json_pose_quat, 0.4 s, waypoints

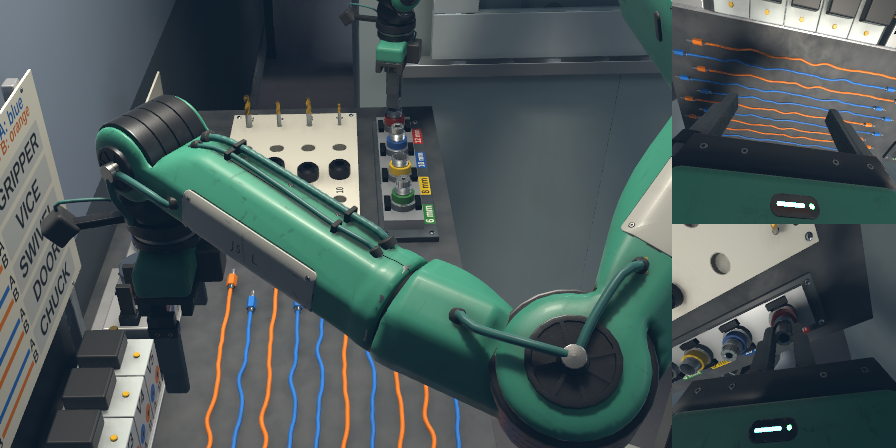R 381 -502 955, 0 0 -100, -25 -97 0, 21. L 619 295 1117, 0 0 -100, 0 -100 0, 110. Base. Camera 456 890 1676, 2 -81 -59, -100 -1 -2
{"right": {"position": [0.381, -0.502, 0.955], "rotation": [0.001, 0.992, -0.127, 0.002], "gripper": 0.021}, "left": {"position": [0.619, 0.295, 1.117], "rotation": [0.000, -1.000, 0.000, 0.001], "gripper": 0.110}, "base": [0.000, 0.000, 0.000]}

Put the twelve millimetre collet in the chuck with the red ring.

{"right": {"position": [0.380, -0.502, 0.945], "rotation": [0.001, 0.992, -0.126, 0.003], "gripper": 0.010}}
